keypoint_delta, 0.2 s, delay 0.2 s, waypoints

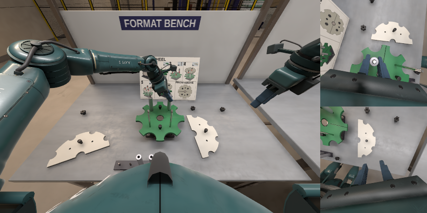R 331 238 261, -6 99 12, 91 0 42, 35. L 53 368 434, 50 87 0, 0 0 -100, 21. Base. Head 0 45. Camera 544, 0 71 71, 100 0 0

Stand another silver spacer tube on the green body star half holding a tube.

R500499500499501499499501500 L499517499502498523502498481 B500500500 E500499
